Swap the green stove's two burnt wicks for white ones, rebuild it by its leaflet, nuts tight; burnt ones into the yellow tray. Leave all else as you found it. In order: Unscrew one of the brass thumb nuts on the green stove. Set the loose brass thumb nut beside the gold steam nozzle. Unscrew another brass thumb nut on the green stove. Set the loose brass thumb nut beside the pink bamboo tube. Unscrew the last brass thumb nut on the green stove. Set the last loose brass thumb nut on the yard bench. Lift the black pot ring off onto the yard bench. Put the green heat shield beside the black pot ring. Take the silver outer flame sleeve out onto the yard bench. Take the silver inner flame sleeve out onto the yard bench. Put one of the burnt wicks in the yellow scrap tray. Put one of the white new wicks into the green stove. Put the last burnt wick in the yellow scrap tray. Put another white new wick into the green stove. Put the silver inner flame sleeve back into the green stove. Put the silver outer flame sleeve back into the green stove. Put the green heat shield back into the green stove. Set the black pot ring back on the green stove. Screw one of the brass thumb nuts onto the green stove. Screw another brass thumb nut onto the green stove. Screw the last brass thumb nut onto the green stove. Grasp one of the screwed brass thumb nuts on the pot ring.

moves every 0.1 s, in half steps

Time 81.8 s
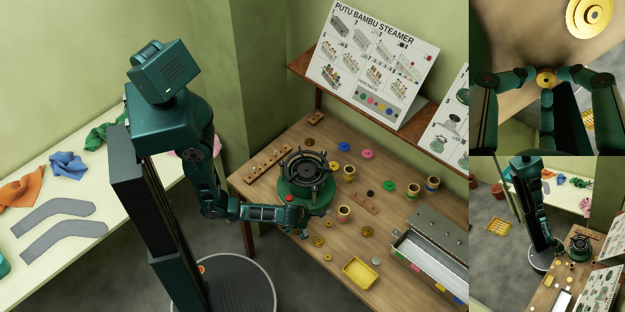C551 R510906467500600500449500414037t500472652i523513651m477513652e438829454

R503410511500506500500
R505386521
R507374528500502500500
R510376533i501501500
R515382546
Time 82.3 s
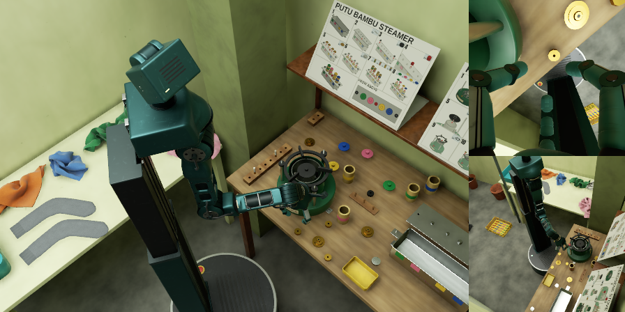C551 R511878472501600500447500415058t500462652i532519652m468519652e436829454

R520390558500496503500
R524412581500490503500
R528436603501484501500
R529458617501482501500
R528476622500480500500
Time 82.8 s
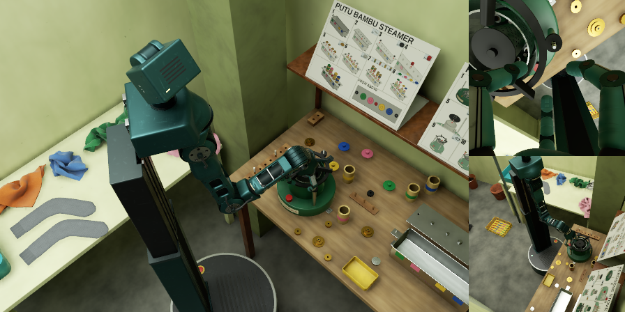C551 R518857495500600500455500411058t500462652i533519652m468519652e453827460

R524498611500480500500
R519520590503480500500
R511540553503484500500
R505552521503488500500
R501548501
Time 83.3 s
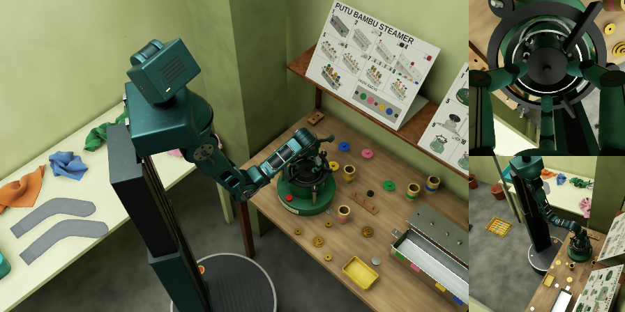C551 R522863514499600499470499405058t500462652i533519652m468519652e461824467

R500536497501498499500
R500518497
hold
hold
R500500500
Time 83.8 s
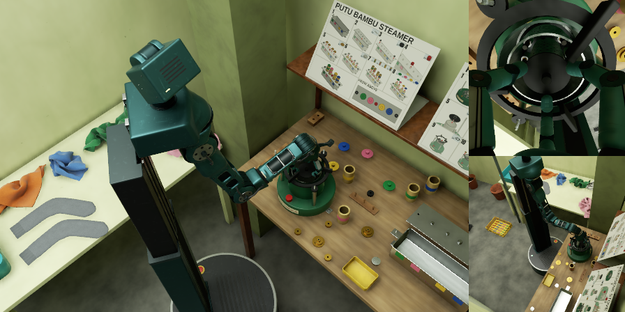C551 R522868514500600500470500404058t500462652i533519652m468519652e460824467

Rt500497500i502501500m497502500
R500502500t500492500i507504500m492504500
Rt500487500i512507500m488507500
Rt500484500i515509500m485508500
Rt500483500i516509500m484509500
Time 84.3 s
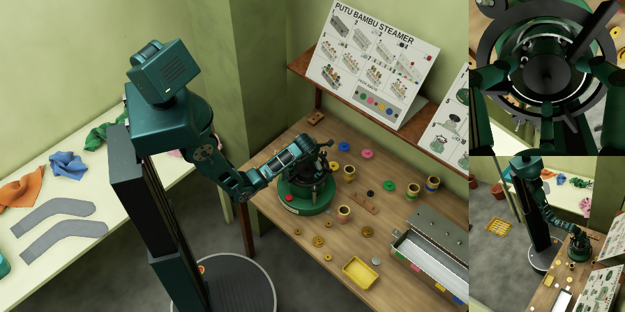C551 R522868514500600500470500404090t500446653i546527653m454526653e460824467

Rt500482500i516509500m484509500
Rt500483500i516509500m484509500
Rt500484500i514508500m486508500
hold
Rt500489498i510506498m490506498
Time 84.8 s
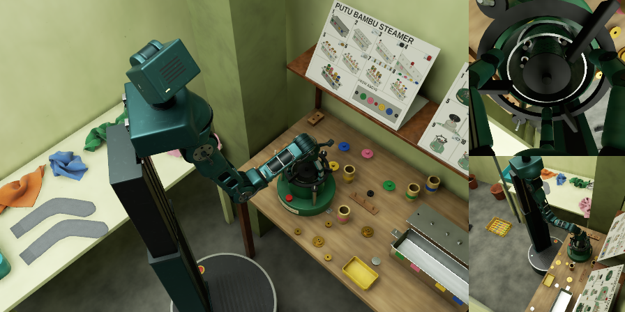C551 R522867514500600500470500404121t500430654i559534655m441534655e460824467

Rt500488497i512507497m488507497
Rt500486496i513508496m487508496
Rt500484495i515509495m485509495
Rt500482495i516510495m484510495
Rt500480495i518510494m482510494
Rt500480495i520511493m480511493
Rt500480494i521512492m479512492
Rt500479494i523513491m477513491
R500502500t500478493i524514490m476514490
R500494500i526515489m474515489
R500484500t500477493i527516488m473516488
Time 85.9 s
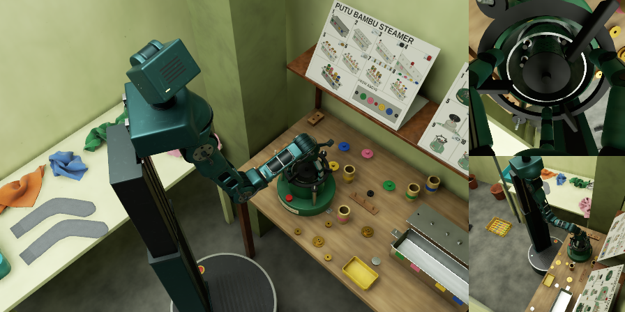C551 R522867514500600500470500405122t500430654i560535655m440534655e460825466

R501474501i528516487m471516486
R501466501t500476492i530517486m470517485
R499464499500498500500i531518485m469518485
R500462492t500475492i532519484m467519484
R500466467500496500500i534519483m466520483
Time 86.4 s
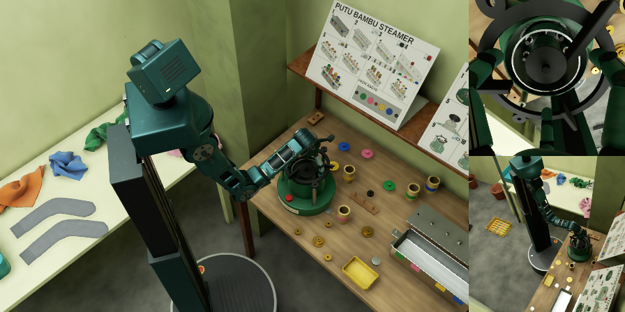C551 R522860513500600500471500404122t500430654i560535655m440534654e462824467

R499472438500494500500t500474491i535520482m464521482
R499484408500492500500i536521481m463521481
R500492387500490500500i538522480m462522480
R498496377500490500500t500473491i539523478m460523478
R498494377500490500500i540523477m459524477
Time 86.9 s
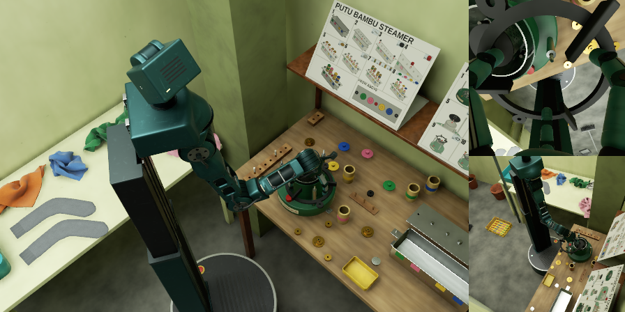C551 R522857486500600501479501402122t500430654i560535655m440534654e459826459

R501496380499490501500i541524476m458524476
R501504385499488501500t500473490i542525474m457525475
R505526405499488501500t500472490
R507552429497486500500i543525474
R513580455497486500500m457525474
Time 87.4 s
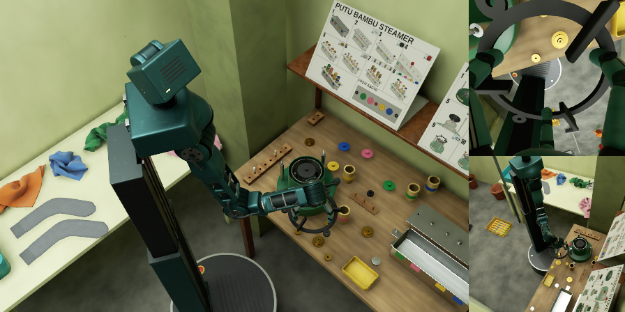C551 R523865462500600500491500400122t500430653i560535655m440535655e458826452

R517602472500484500500
R518614483500484500500
R518616486499484499500
R516610491499486499500
R514602491499488499500
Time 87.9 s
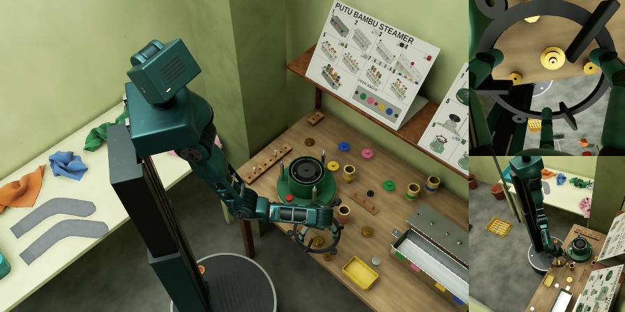C551 R527892458500600500504500400122t500430653i560535655m440535655e463824450

R508578494
R503552497
R501530501
R499518501
R499506501
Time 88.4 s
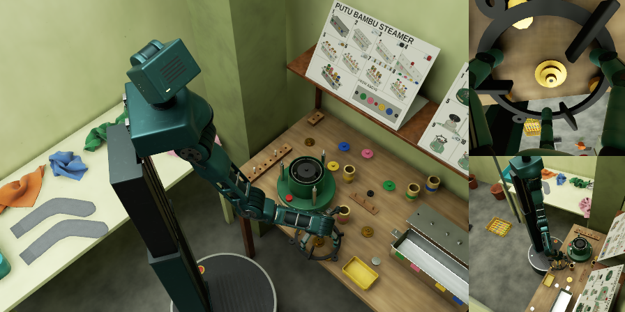C551 R528906457500600500506500400122t500430653i560535655m440535655e470822449

hold
hold
hold
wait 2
Rt500486496i526515488m474515488
Rt500499499i505503496m495503496
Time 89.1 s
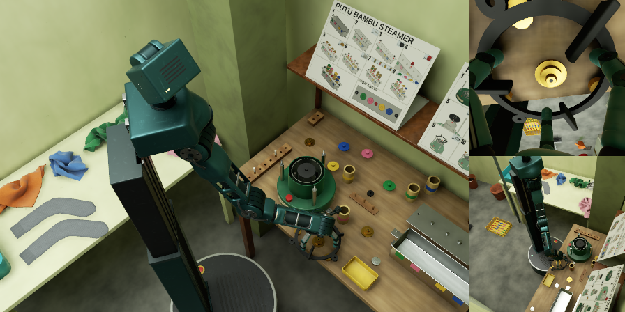C551 R528906457500600499506499400122t500431653i560535654m440534654e470822449

Rt500502500i497498498m504498498
Rt500503500i495497499m501499499
Rt500504500i496498500m505497500
R500494500t500504500i496498500
R500476500t500503500
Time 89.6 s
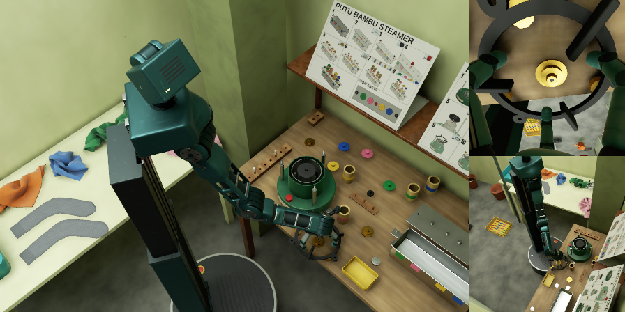C551 R528906457500600500507500400112t500435652i556532653m444532652e469822449

R500452503500498500500t500502500
R496424510500494500500t500507500i488493500m513493500
R490404523500488500500t500529498i462478493m538478493
R481400539501486501500t500502500i497498500m503498500
R479402554501484501500t500491500i514508501m486508501
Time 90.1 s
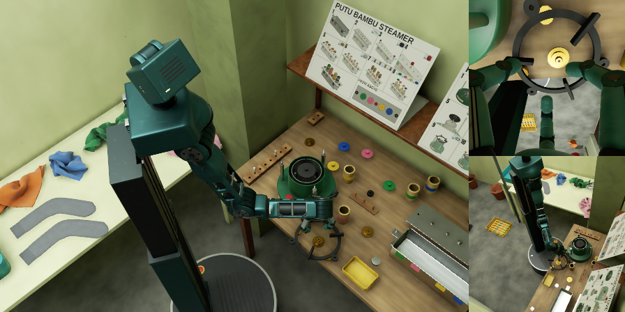C551 R525884463501600500515500401074t500449653i537521652m463521652e463825451

R479404565499488501500i522513502
R481410572499492501500
R485424586500500503500
R493438598501506501500
R497458608501510501500
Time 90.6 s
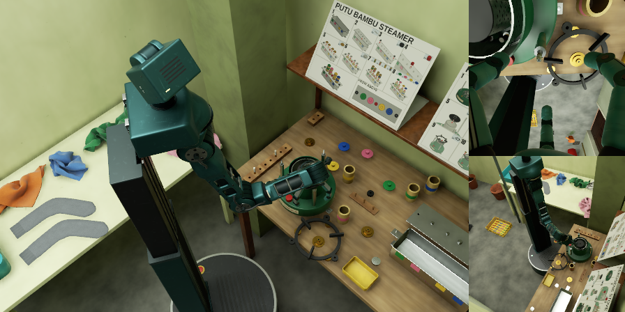C551 R522864485500600499517499401107t500438653i553531653m446531653e462825457

R498476613501512501500
R499492615501512501500
R500502610503512500500
R502506588501510499500
R500508559501508499500
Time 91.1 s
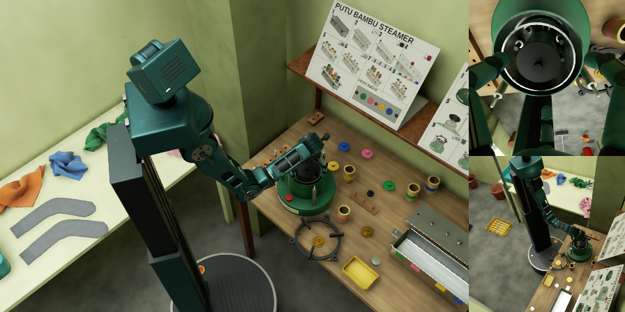C551 R522863511500600499507499400107t500438653i553531653m446531653e465823467

R500506530
R499502510
hold
hold
R501506499t500498500i502501500m498501500
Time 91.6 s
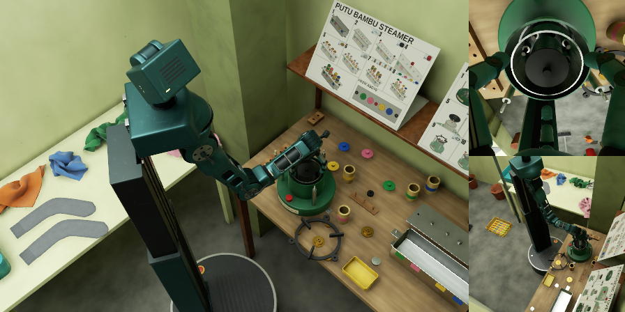C551 R522863514500600500505500400107t500438653i553531653m446531653e466822468

R501512499t500492500i507504500m493504500
R500516500t500487500i511507500m489506500
R500514500t500484500i514508500m486508500
R500514500t500486499i513508499m487507499
R500516500
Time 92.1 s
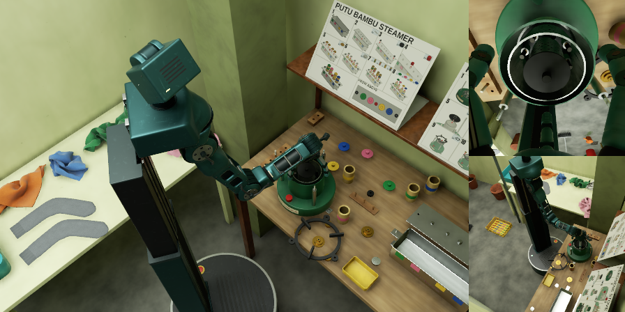C551 R522867514500600500505500400147t500418652i571541653m429541653e465823468

R500520500t500496500
R500524500
R500526500
R500522500
R500514500
